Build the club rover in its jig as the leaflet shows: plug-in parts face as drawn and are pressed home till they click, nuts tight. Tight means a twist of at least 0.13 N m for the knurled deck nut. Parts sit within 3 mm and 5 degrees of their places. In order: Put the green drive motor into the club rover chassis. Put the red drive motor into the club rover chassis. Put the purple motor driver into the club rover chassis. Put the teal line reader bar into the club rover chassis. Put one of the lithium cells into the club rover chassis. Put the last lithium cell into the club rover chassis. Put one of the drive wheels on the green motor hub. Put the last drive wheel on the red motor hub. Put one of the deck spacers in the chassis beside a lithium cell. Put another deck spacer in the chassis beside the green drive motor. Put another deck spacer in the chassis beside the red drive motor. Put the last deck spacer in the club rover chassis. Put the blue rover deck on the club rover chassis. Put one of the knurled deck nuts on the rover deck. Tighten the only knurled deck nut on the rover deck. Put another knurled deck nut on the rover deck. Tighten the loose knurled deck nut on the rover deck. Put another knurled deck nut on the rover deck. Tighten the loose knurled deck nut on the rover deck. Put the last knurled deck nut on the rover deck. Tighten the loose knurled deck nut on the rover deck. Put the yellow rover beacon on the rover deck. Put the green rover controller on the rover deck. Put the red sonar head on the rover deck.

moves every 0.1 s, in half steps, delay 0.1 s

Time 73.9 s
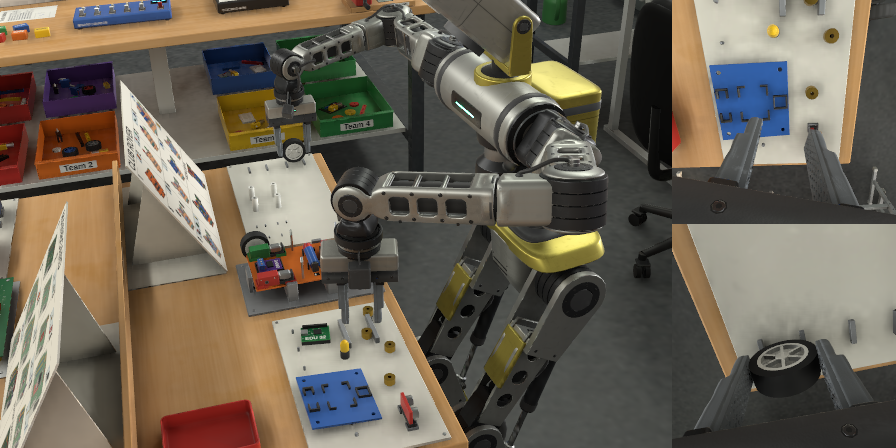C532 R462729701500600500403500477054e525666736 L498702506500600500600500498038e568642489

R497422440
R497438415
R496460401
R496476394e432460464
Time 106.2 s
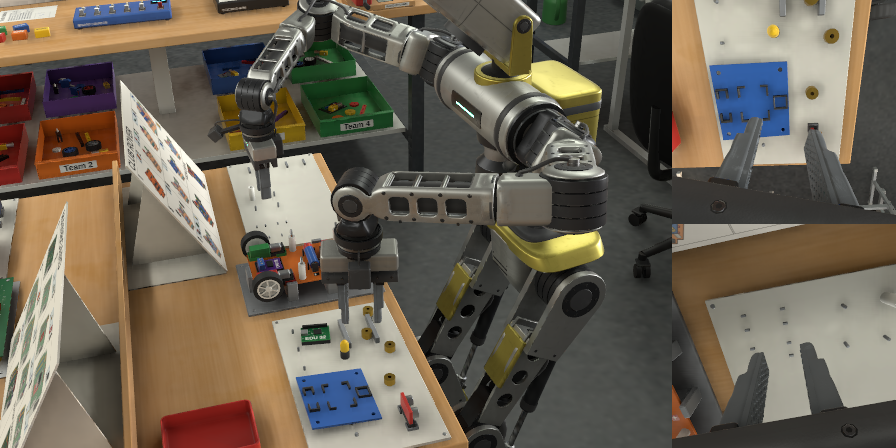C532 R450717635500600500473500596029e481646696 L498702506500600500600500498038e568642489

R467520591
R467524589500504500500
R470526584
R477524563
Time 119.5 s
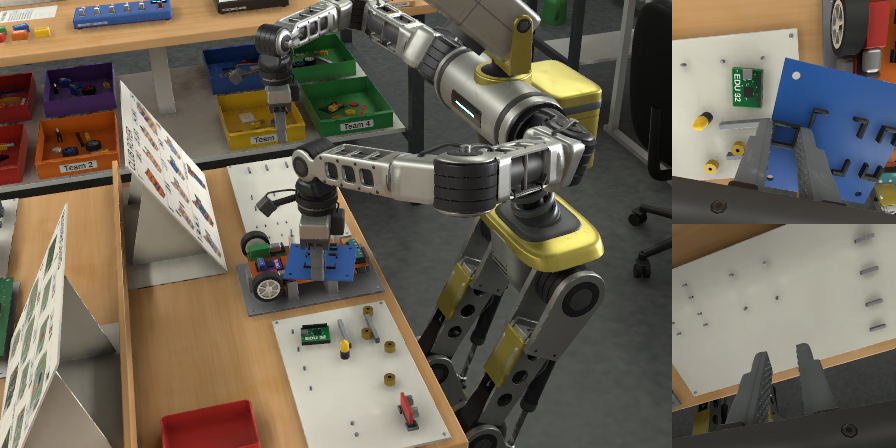C532 R459702667500600500486500599023e503651724 L480712551496600499508502600021e533644506

L476492566500572498500e459502546
L477496564500572498500e461504546
L477498563500572498500e463506547
L479500563500570498500e465512545
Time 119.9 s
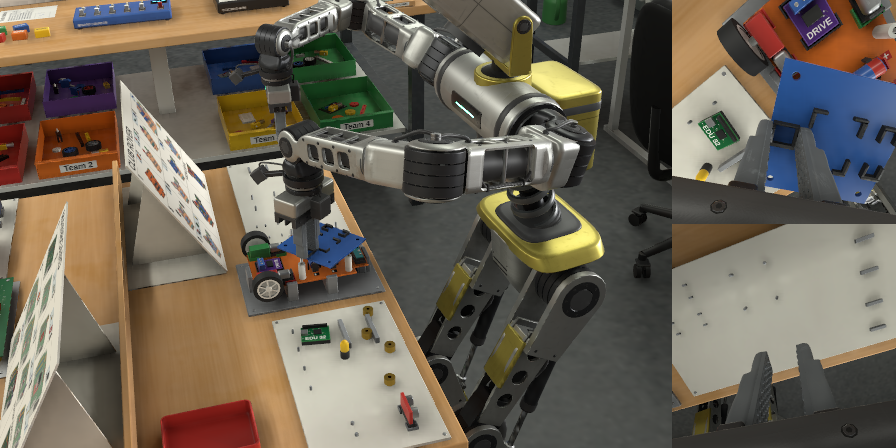C532 R459702667500600500486500599023e503651724 L475710567498600499564501577021e524644516

L480504561500566500500
L479508555500562500500
L484516542500548498500
L489522528500532498500
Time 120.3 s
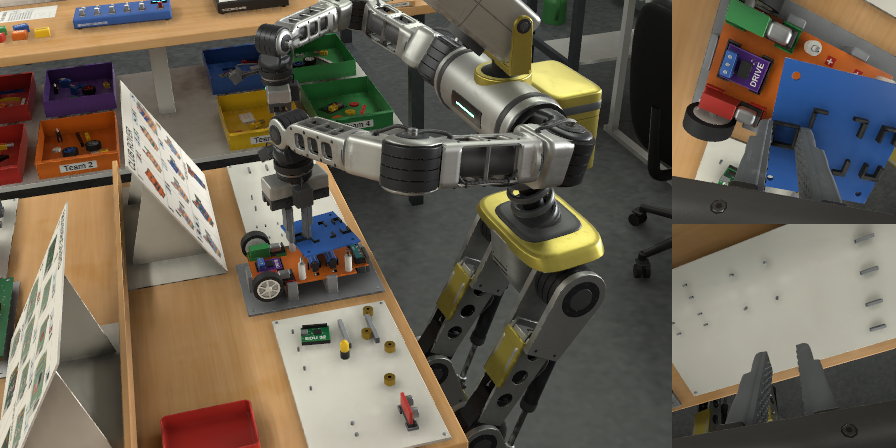C532 R459702667500600500486500599023e503651724 L470711580499600500593501537021e517647526

L497516514
L499504504
hold
L500500500500500500500
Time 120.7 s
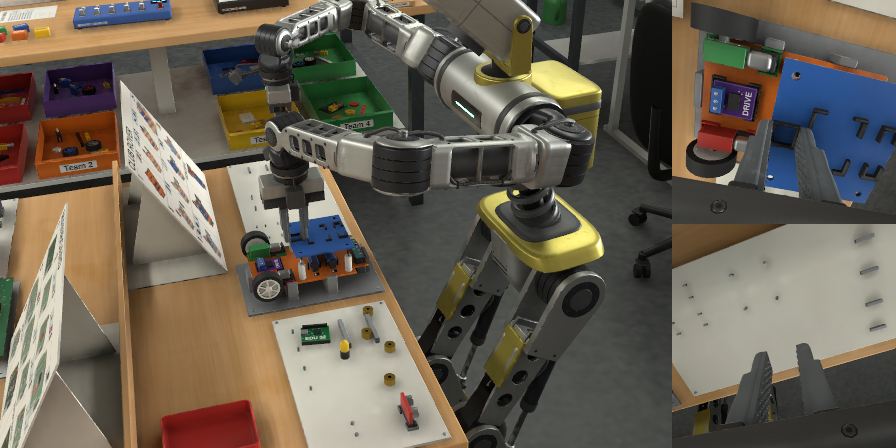C532 R459702667500600500486500599023e503651724 L469714584500600500597500524021e515649529

hold
L502502500
L502506500500502500500
L502508500
L500508500
L500508500
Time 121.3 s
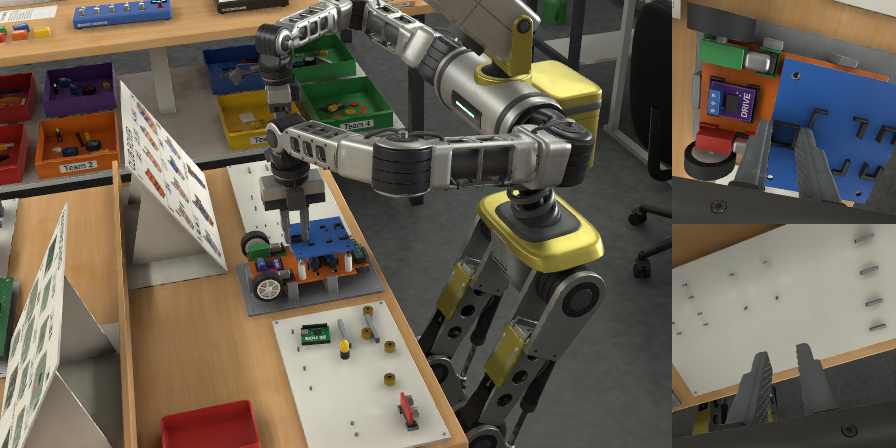C532 R459702667500600500486500599023e503651724 L469715584500600500597500523021e515650529

L500508500
L500506500
hold
hold
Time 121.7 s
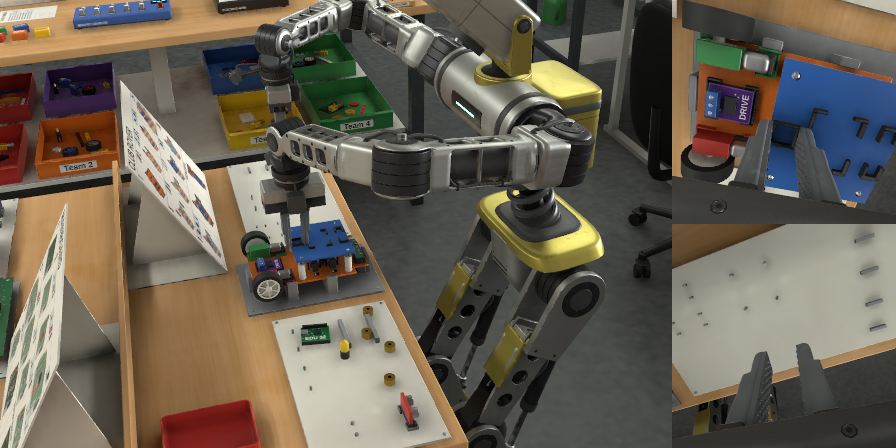C532 R459702667500600500486500599023e503651724 L469717584500600500597500523021e515650529

hold
L500504500
L500510500
L500514500
L500512500
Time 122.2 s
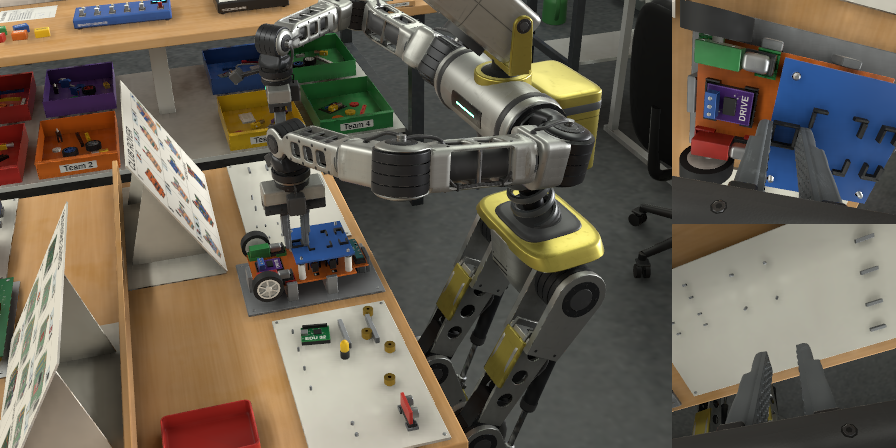C532 R459702667500600500486500599023e503651724 L469718584500600500597500523021e514651529

hold
hold
L500502500500500500510
L500502500500500500509
